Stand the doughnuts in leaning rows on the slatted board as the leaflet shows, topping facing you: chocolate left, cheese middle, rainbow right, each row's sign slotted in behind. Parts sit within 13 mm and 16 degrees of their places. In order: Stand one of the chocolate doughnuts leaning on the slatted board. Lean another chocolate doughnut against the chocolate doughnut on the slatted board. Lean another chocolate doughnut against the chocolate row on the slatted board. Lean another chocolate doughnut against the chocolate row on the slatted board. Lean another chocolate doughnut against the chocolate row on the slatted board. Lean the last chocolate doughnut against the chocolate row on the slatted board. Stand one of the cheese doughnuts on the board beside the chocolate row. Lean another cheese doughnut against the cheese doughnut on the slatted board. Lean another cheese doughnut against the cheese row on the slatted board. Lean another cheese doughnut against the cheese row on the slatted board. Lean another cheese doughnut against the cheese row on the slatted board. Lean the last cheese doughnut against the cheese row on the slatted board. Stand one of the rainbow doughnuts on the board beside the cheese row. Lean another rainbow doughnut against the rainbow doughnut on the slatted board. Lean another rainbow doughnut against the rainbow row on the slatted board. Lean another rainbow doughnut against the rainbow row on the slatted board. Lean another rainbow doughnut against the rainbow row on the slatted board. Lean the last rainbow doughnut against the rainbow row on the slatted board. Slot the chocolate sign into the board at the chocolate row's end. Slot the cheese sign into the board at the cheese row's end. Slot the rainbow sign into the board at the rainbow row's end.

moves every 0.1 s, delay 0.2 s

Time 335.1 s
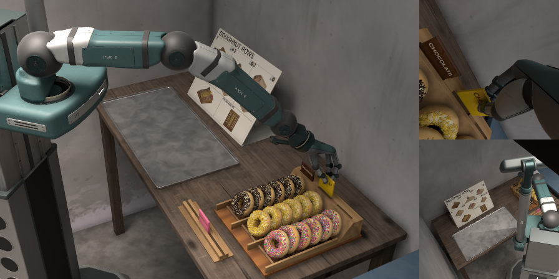C534 R589745562525590464587495549000t515539624i522554626m504554625e482645562

R499503500
R500503500
R500502500
R500502500
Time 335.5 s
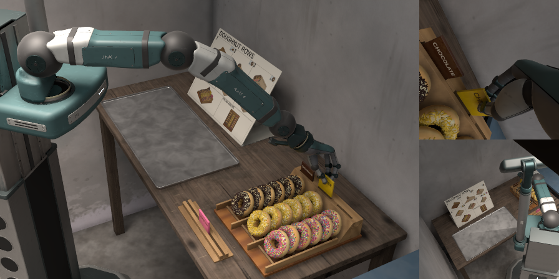C534 R588746562527589463586495551000t515539624i522554626m504554625e482645563

R500502500
R500503500
R500503500
hold
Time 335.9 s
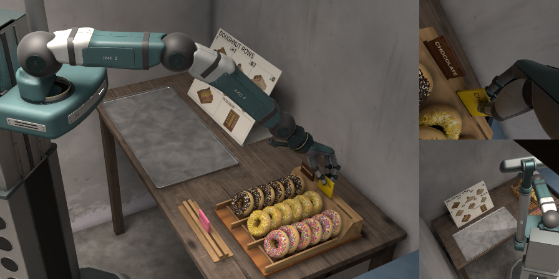C534 R589748562527589463586495551000t515539624i522554626m504554625e482646563

hold
hold
R500501500
R500502500499499501500
R500504500
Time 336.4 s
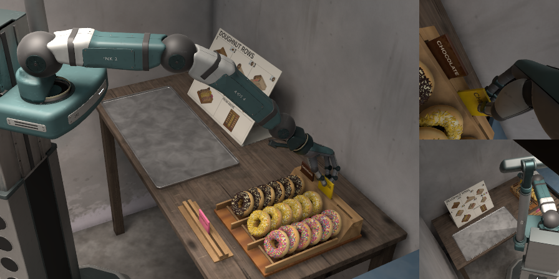C534 R589748562526589463586495551000t515539624i522554626m504554625e482647563

R500506500
R500507500
R500506499
R500504499
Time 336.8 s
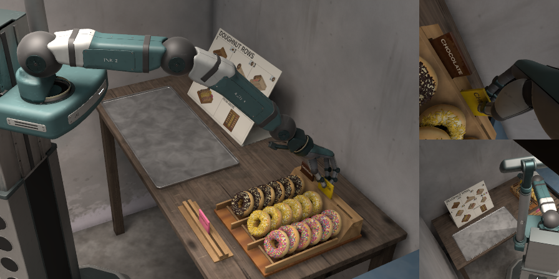C534 R589751562526589463586497551000t515539624i522554626m504554625e482650563

R500503499
hold
hold
hold
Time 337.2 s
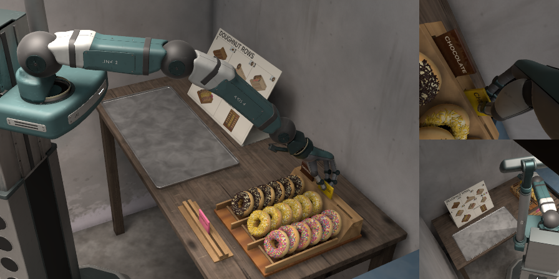C534 R589752562526589463586496551000t515539624i522554626m504554625e482651563

Rt500508497i499496498m500496498
Rt499500500i500499500m500499500
Rt500498500i500502500m500502500
Rt500496500i500504500m500505500
Rt500492500i500510500m500509500
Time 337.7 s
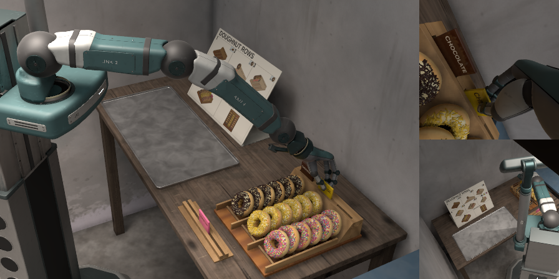C534 R589752562526589463586496551003t515538624i522555626m504555625e482651563

Rt500492500i500509500
Rt500495500i500505500
hold
hold
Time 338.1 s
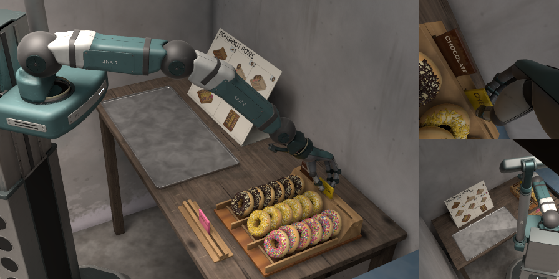C534 R589752562526589463586496551019t515530624i522564626m504564625e482651563

hold
R500494500
R500484500
R494472498
R484463496
R470466492499500499500
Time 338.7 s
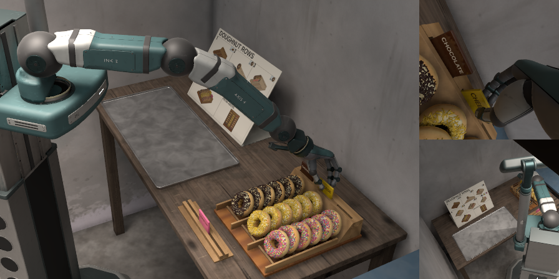C534 R588746562526589463586496551019t515530624i522564626m504564625e482644563

R456480489498500499500
R447495487498500500500
R445504486497500501500
R444509486497500501500
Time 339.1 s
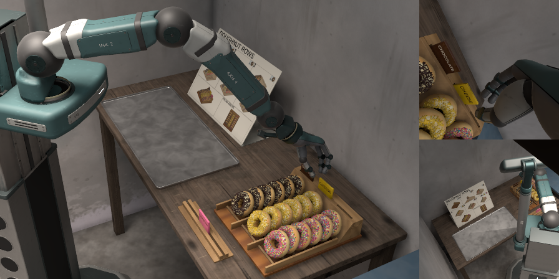C534 R575737559528588461586496552019t515530624i522564626m504564625e478622561

R444512485497500500500
R444512485497500500500
R445512485497501500500
R445512486498501500500
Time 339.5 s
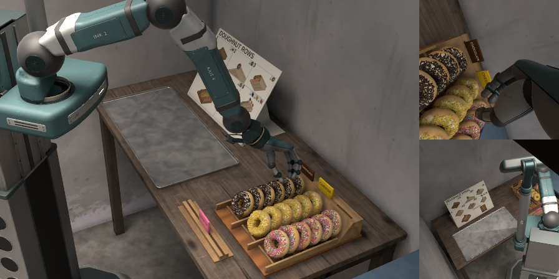C534 R549741553529586457585497552019t515530624i522564626m504564625e475614558

R445512485497501500500
R445511485497501500500
R446511485497502500500
R447511486498502500500
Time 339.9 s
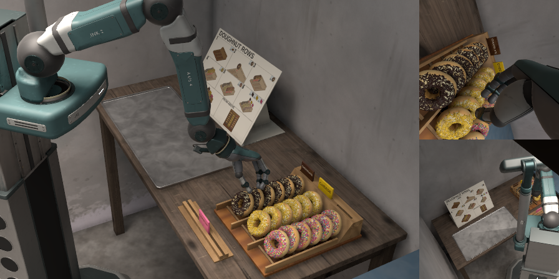C534 R526745547529584454586499551019t515530624i522564626m504564625e474612555

R448511486498502500500
R453510487498502500500
R462508489498502500500
R476505492
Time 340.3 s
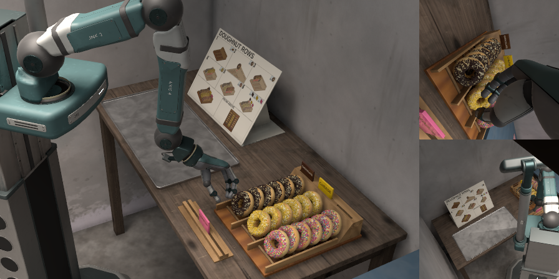C534 R507749543528583451587500549019t515530624i522564626m504564625e475616550

R489503496
hold
R500500499500500501500
R500500499
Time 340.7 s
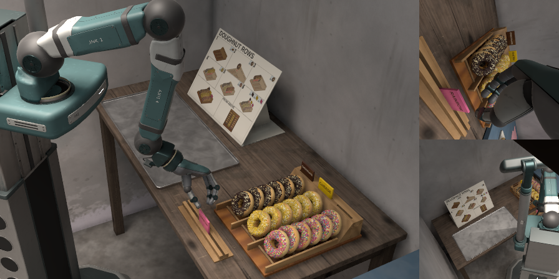C534 R498751540527582449588500547019t515530624i522564626m504564625e475618548

R500500499500500500500
R500505500
R501515499
R502523499
